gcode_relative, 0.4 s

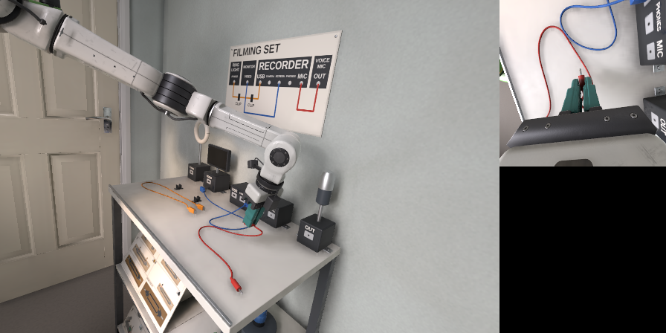R 795 -311 77, 1 33 -94, 100 -3 0, 11. Base. Camera 354 -712 383, 69 68 -25, 72 -69 12

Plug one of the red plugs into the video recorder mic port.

G91 G1 X10.5 Y9.0 Z-1.3 A2.2 B0.1 C-16.4 S0.0
